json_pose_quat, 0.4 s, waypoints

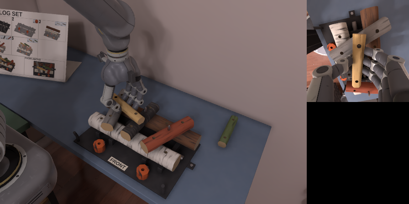R 440 -75 147, 4 -1 -100, 96 -27 4, 23, tips 0 -24 175, 30 23 177, 0 23 177, -30 23 178. Base. Camera -12 -451 640, 67 39 -64, 53 -85 3
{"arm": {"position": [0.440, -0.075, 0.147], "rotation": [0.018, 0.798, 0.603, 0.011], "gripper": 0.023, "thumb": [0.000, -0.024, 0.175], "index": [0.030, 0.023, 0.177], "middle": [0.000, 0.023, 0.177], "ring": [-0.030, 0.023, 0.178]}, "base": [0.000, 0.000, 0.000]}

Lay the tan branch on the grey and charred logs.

{"arm": {"position": [0.440, -0.075, 0.139], "rotation": [0.017, 0.800, 0.599, 0.015], "gripper": 0.010, "thumb": [0.000, -0.006, 0.168], "index": [0.030, 0.013, 0.173], "middle": [0.000, 0.013, 0.175], "ring": [-0.030, 0.012, 0.175]}, "base": [0.000, 0.000, 0.001]}
